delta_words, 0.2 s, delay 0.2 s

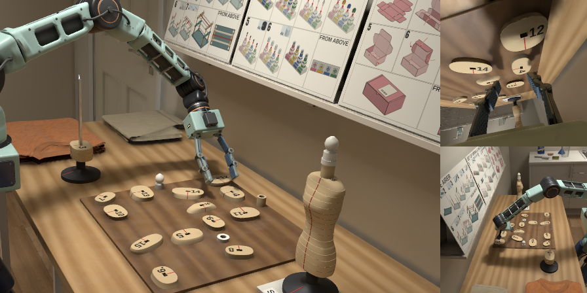R 41 563 1373, 37 72 -59, 85 0 52, 70. Base. Camera 634, 2 33 94, 100 -7 0

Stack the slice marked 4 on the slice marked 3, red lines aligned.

R right 26 down 13 away 4 B500500500
